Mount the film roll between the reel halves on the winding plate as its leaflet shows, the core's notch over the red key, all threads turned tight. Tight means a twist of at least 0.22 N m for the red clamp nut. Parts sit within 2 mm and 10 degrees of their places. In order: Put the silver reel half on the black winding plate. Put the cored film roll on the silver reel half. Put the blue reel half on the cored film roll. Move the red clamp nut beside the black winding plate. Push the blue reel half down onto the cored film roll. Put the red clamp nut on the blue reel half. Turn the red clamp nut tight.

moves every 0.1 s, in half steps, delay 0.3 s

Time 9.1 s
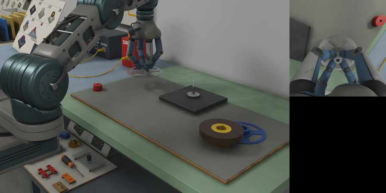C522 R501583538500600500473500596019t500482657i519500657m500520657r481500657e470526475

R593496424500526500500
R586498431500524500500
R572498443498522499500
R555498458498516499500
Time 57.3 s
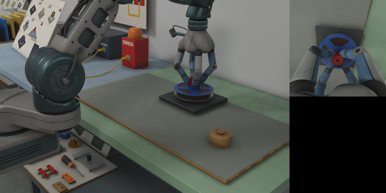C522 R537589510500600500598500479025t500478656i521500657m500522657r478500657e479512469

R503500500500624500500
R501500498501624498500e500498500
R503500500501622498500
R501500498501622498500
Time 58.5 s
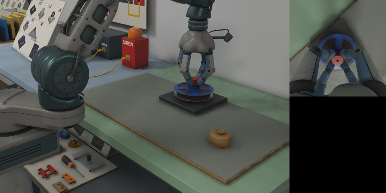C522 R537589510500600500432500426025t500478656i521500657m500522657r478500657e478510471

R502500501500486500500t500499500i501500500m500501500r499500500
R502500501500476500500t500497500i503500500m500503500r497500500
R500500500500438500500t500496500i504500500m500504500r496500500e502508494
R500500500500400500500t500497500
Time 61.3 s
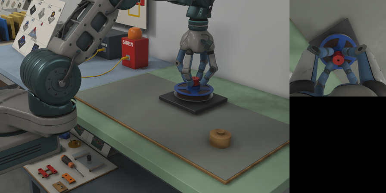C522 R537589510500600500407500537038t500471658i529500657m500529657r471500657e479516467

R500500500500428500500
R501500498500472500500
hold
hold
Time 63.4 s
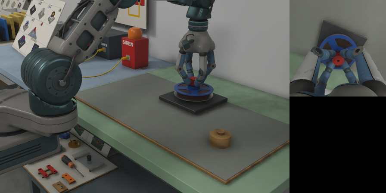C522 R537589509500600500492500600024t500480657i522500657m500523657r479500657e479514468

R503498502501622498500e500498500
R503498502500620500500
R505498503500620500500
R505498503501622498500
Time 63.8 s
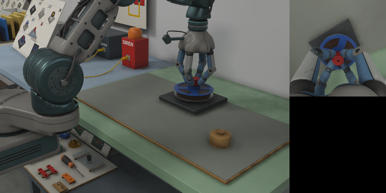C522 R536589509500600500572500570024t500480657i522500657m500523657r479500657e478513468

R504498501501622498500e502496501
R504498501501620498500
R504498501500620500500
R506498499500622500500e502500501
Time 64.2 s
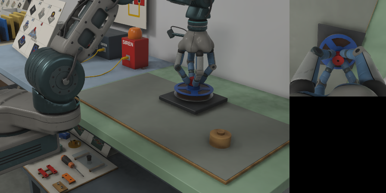C522 R536589510500600500600500500024t500480657i522500657m500523657r479500657e478512469

R506498499501622498500
R504498498501622498500
R504498498500622500500
R504498498500622500500
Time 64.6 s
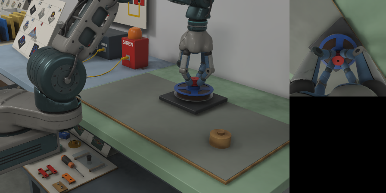C522 R536589510500600500564500423024t500480657i521500657m500523657r479500657e478512469

R502498497501622498500e501498498
R502498497501612498500
R502498497500572500500
hold
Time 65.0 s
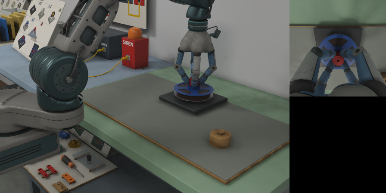C522 R537589510500600500471500404024t500480657i521500657m500523657r479500657e478510470

Ri478501488m501477488r521501489
R501498498500500500500
hold
hold
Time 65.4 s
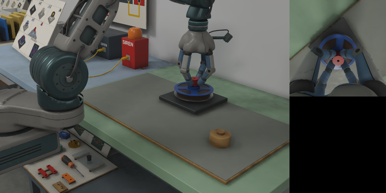C522 R537589510500600500433500425024t500480657i521500657m500523657r479500657e478510470

R500498497501496498500t500507497i489500495m500488495r511500495
R500498497501492498500t500499500i501500500m500499500r501500500
R501498498500486500500t500498500i502500500m500502500r498500500
R501498498500474500500t500496500i504500500m500504500r496500500
R501500498500438500500t500493500i506500500m500506500r494500500
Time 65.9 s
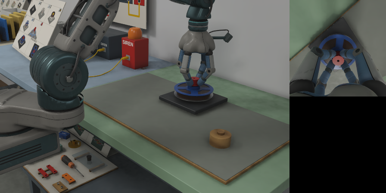C522 R537589510500600500434500425024t500480657i522500657m500523657r478500657e478510470

R498500499500402500500t500493500i505500500m500506500r494500500
R500500500500384500500m500502500r496500500
R500500500500380500500r499500500e502510494
R500500500500378500500
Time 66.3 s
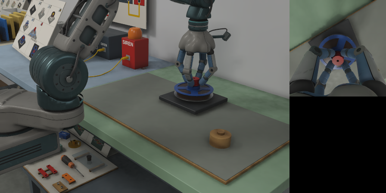C522 R537589510500600500462500408036t500474657i527500657m500528658r473500658e478510470

R500500500500378500500
R499500502500380500500
R500500500500380500500
R500500500500380500500
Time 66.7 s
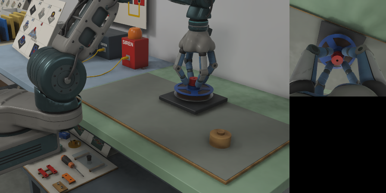C522 R537589510500600500547500412040t500471657i529500657m500529658r471500658e479512469

R500500500500380500500e502508497
R500500500500380500500
R500500500500380500500
R500500500500378500500
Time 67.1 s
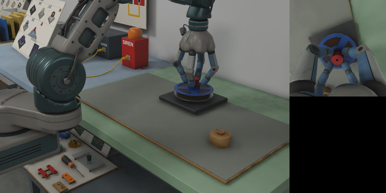C522 R537589510500600500595500469040t500471657i529500657m500529658r471500658e479512469

R500500500498378499500e498508499
R500498500498380499500
R500500500500380500500
R499500502500380500500
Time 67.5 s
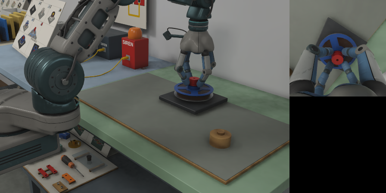C522 R537589510500600500578500563040t500471657i529500657m500529658r471500658e479514468

R500500500500380500500e501506498
R500500500500380500500
R500500500500380500500
R500500500500380500500
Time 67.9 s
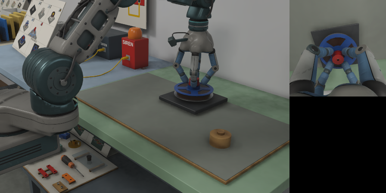C522 R537589510500600500502500600040t500471657i529500657m500529658r471500658e479515468

R500500500498378499500e498510499
R500500500500378497500
R500500500500380500500
R499500502500380500500
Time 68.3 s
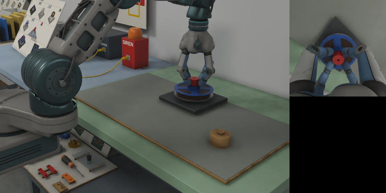C522 R537589510500600500424500565040t500471657i529500657m500529658r471500658e479516467

R500500500500388500500
R498500499500428500500
R500500500500472500500
hold
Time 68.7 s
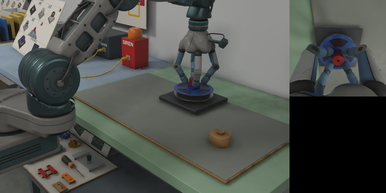C522 R537589510500600500401500483040t500471657i529500657m500529658r471500658e479516467

hold
hold
R500500500500506500500t500505500i495500500m500495500r505500500e500508497
R500500500500510500500
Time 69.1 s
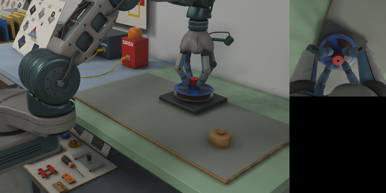C522 R537589510500600500408500462040t500471657i529500657m500529658r471500658e479516467

R500500497500514500500t500505500m500495500r505500500
R500498500500524500500t500505500i495500500m500495500r505500500
R500500500500560500500t500505500i495500500m500499500r505500500
R500500500500596500500t500505500i495500500r500500499
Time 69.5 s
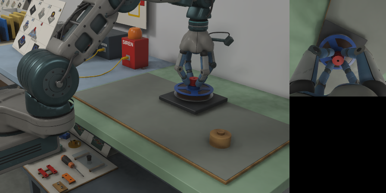C522 R537589510500600500405500468031t500475657i525500657m500525658r475500658e479517467

R500500500500616500500t500502499i496500498m500494498r505500498
R500500500500620500500t500507496i487500493m500484493r514500493e500502500
R499500502500622500500t500512493i480500489m500476488r523500489
R499500502500622500500t500514493i477500488m500475487r523500488
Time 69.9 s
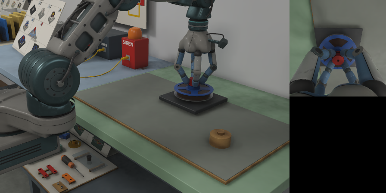C522 R537589510500600500404500527027t500479658i522500658m500525658r476500658e479516467

R500498503500622500500
R500498503500620500500
R502498501500620500500
R502498501500620500500e500500500
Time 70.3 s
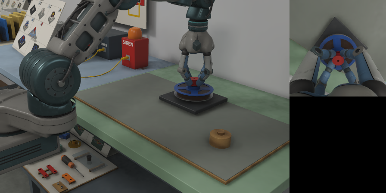C522 R537589510500600500460500592024t500480657i522500657m500523657r479500657e479515467

R503498502501622498500
R503498502501622498500
R503498502500620500500
R503498502500620500500
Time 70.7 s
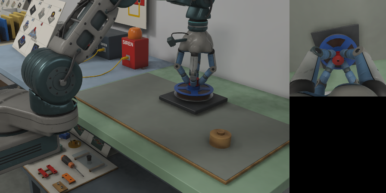C522 R536589510500600500535500594024t500480657i522500657m500523657r479500657e479514468

R503498502501620498500e498500499
R504498501501622498500
R504498501501622498500
R504498501501622498500
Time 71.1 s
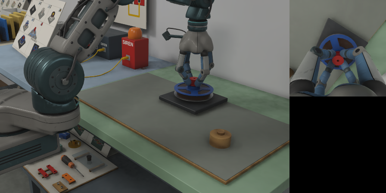C522 R536589510500600499598500522024t500480657i521500657m500522657r479500657e478513468

R504498501501620498500
R504498501503620500500
R504498498503622500500e502498497
R504498498500622500500
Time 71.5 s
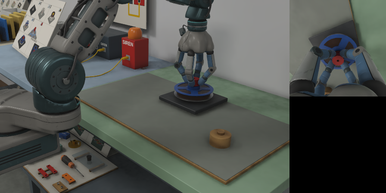C522 R536589510500600499579499439024t500480657i521500657m500523657r479500657e478512469

R504498498500622500500
R504498498500622500500
R501498498501620498500e498498499
R501498498501612498500
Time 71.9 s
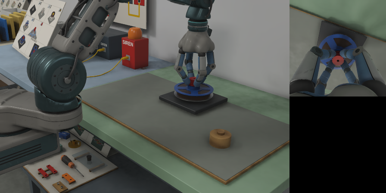C522 R537589510500600500503500400024t500480657i521500657m500523657r479500657e479511470

R501498498500572500500
R501498498500528500500
hold
hold
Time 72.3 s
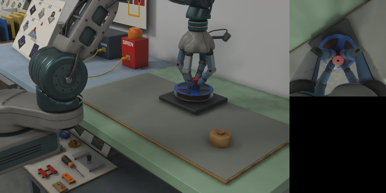C522 R537589510500600500435500424024t500480657i521500657m500523657r479500657e478511470

R501498498500496500500t500510495i483501491m500482491r517501492
R501498498500492500500t500503499i494500498m500494498r506500498
R501498498500486500500t500499500i501500500m500501500r499500500
R501498498498476499500t500497500i503500500m500503500r497500500
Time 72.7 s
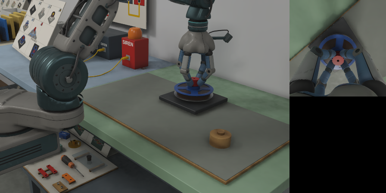C522 R537589510500600500434500425024t500480657i521500657m500523658r478500657e478510470

R501500498498440499500t500495500i505500500m500505500r495500500
R500500500500402500500t500493500i506500500m500506499r495500499
R500500500500384500500m500504499r495500499
R500500500500380500500m500501500r498500500e502508494
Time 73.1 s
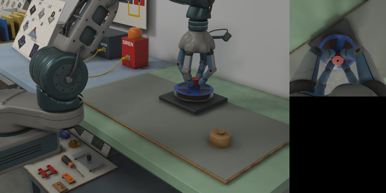C522 R537589510500600500446500416029t500477657i523500657m500525658r475500658e478510470

R499500502500378500500
R498500499500378500500
R499500502500380500500
R500500500500380500500
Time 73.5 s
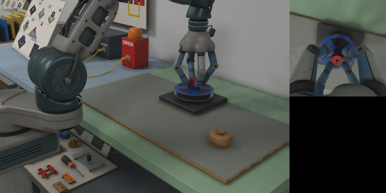C522 R537589510500600500536500407040t500471657i529500657m500529658r471500657e478512469

R500500500500380500500e502510494
R500500500500378500500
R500500500498378499500
R500500503498380499500
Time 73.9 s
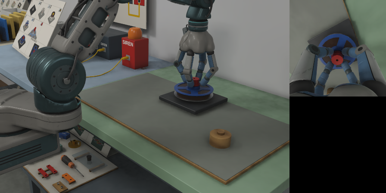C522 R537589510500600500595500469039t500471657i529500657m500529658r471500658e479512468

R499500502500380500500
R500500500499380502500e501512496
R501500498498380499500
R500500500500380500500
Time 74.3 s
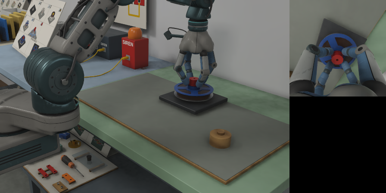C522 R537589510500600500584499554039t500471657i529500657m500529658r471500658e479513468

R500500500500378500500
R500500500498378499500
R498500499498380499500
R498500499500380500500e502508497
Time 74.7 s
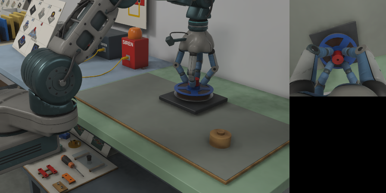C522 R537589510500600500523500597039t500471657i529500657m500529658r471500658e479515468

R500500500500380500500
R500500500500380500500
R500498503498378499500
R502500501498378499500
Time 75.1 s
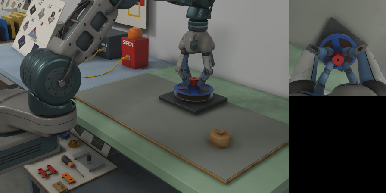C522 R537589510500600500431500573039t500471657i529500657m500529658r471500658e479516467

R500500500500380500500e500508497
R498500499500388500500
R498500499500428500500
hold
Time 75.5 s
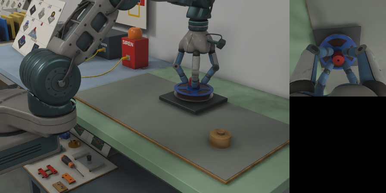C522 R537589510500600500400500493039t500471657i529500657m500529658r471500658e479516467

R500500500500496500500
hold
hold
R500500500500504500500t500504500i495500500m500494500r505500500
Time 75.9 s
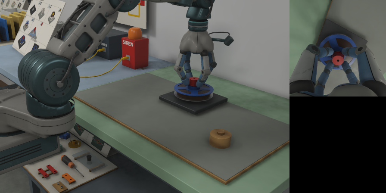C522 R537589510500600500408500461039t500471657i529500657m500529658r471500658e479517467

R500500500500510500500
R500500500500514500500t500504501i495500500m500494500r505500500
R500500500500524500500t500504501i495500500m500494500r506500500
R502500501500560500500t500505500i495500500m500499499r505500500
R502500501500598500500t500506500i495500500m500500499r501500500
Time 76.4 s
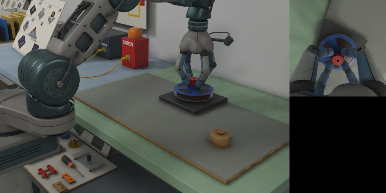C522 R537589510500600500406500466032t500474657i525500658m500525658r475500658e479517467

R502500501500616500500t500506499i500500499e500500500
R500500500500620500500t500505497i491500495m500488495r511500495
R499500502500622500500t500509495i481500491m500478491r520500491
R499500502500622500500t500514492i475500487m500472486r526500487
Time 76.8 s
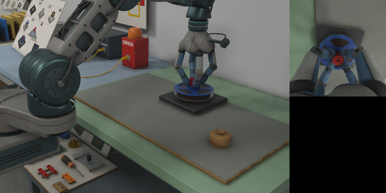C522 R537589510500600500401500516027t500479658i523500659m500525658r477500658e479516467

R499500502500620500500m500474487r524500488e498500499
R499500502500620500500
R500498503500620500500i476501487r523501488
R500500503500622500500i476501487m500475487r523501487
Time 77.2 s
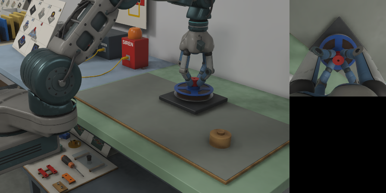C522 R537589510500600500450500587024t500480657i522500657m500523658r479500658e479515467

R500500503500622500500
R503498502500620500500e500500500
R503498502500620500500
R503498502501622498500
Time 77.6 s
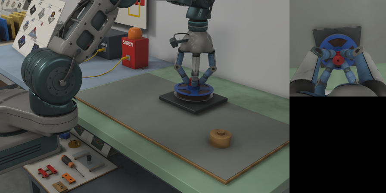C522 R537589509500600500535500594024t500480657i522500657m500523658r479500658e479514468

R503500502501622498500
R503500502501620498500i476501487r523501488e502500501
R504498501500620500500
R504498501500622500500i476501487m501475488r523501488
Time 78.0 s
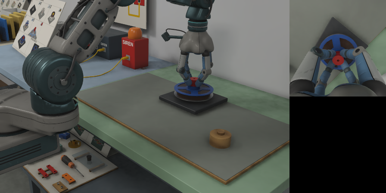C522 R536589510500600500595500532024t500480657i522500657m500523658r479500657e478513468

R504500501501622498500i476501487m501475487r523501487
R504498501501620498500t500513493i476501487m501475487r523501487
R506500499501620498500i476501487m501475487r523502487
R506500499501622498500i476502487m501475487r523502487e502500501
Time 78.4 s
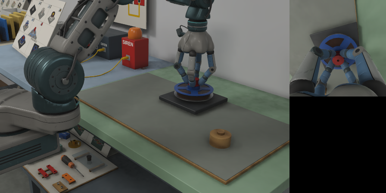C522 R536589510500600499585500448024t500480657i522500657m500523658r479500658e478512469

R504498498501622498500i476502487m501475487r523502487
R504498498503622500500i476502487m501475487r523502487
R504500498502622501500i476502487m501475487r523502487
R502498497500614500500i476502487m501475487r523502487
